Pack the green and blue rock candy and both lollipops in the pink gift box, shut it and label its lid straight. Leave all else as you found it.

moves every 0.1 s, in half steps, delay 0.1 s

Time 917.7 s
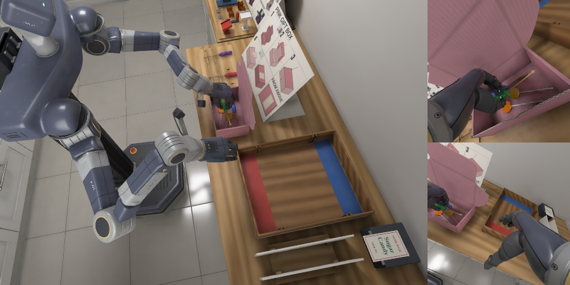C562 R495690341495597525598500519096t515488623i521606624m504606625r487607622l472604602e422686283 L504729412509600502402509483014t515469625i524440626m506440625r490458556l478458551e441696477

L499518501
hold
hold
hold
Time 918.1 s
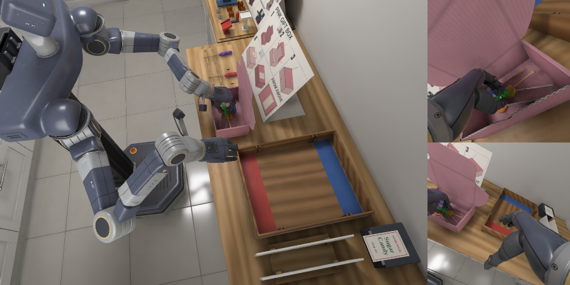C562 R495690341495597526598500519096t515488623i521606624m504606625r487607622l472604602e422686283 L504733412509600502402509483014t515469625i524440626m506440625r490458556l478458551e441698477

hold
hold
L499498504
hold
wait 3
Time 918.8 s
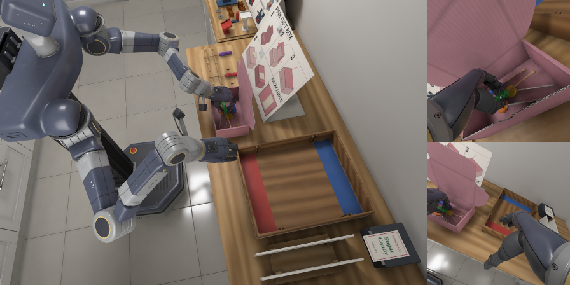C562 R495690341495597526598500519096t515488623i521606624m504606625r487607622l472604602e422686283 L504733412509600502402509483014t515469625i524440626m506440625r490458556l478458551e441698478

Ri501500500r500494501l500499500
Ri502500500m501500500r500467498l502482507
Rm502500500r502439474l505451500
Ri502500500r502446453l507438474
Rr504471452l505458454
